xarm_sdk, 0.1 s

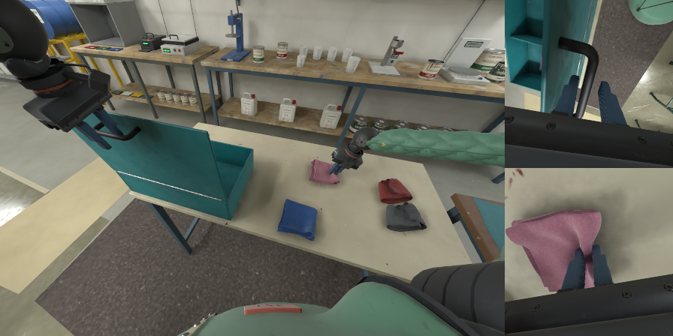R 597 -503 22, 11 22 -97, -42 -87 -25, 11. L 521 232 386, 14 -8 -99, -86 48 -16, 29. Base. Head -12 46. Camera 133 -17 628, 68 -14 -72, -21 -98 0
right.set_servo_cartesian([597.2, -502.9, 22.5, -165.4, -0.3, -25.6])
right.set_gripper_position(86)
left.set_servo_cartesian([520.8, 231.6, 385.7, -170.5, 0.0, -119.4])
left.set_gripper_position(224)
base.move(0.0, 0.0, 0.0)
head.move(-12.0, 46.0)

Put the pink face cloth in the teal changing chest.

right.set_servo_cartesian([597.4, -502.1, 23.6, -165.6, -0.2, -25.7])
right.set_gripper_position(46)
left.set_servo_cartesian([520.8, 231.6, 385.8, -170.5, 0.0, -119.4])
head.move(-11.9, 46.0)
